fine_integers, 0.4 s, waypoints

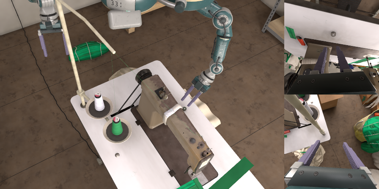R 326 -237 327, 35 14 -93, 38 -92 0, 80. L 255 367 77, 44 -40 -80, 51 85 -14, 31. Camera 1067 298 1268, -55 -11 -83, -24 97 4
32624,-23736,32658,-29537,-5897,-5738,8000,25518,36651,7689,6243,24702,-3963,3080

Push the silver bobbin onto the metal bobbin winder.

32623,-23738,32655,-29536,-5900,-5748,8000,25485,37087,1633,4693,25141,-4457,3080
